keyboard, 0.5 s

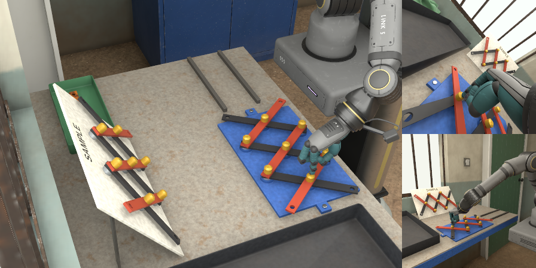R 237 779 776, -16 98 -8, -91 -18 -37, 0, tips 18 37 67, 15 39 104, 5 37 62. Base. Camera 830, 1 66 75, 100 -2 0

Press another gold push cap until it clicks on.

> a54 r11 w13 index 1 -2 -1
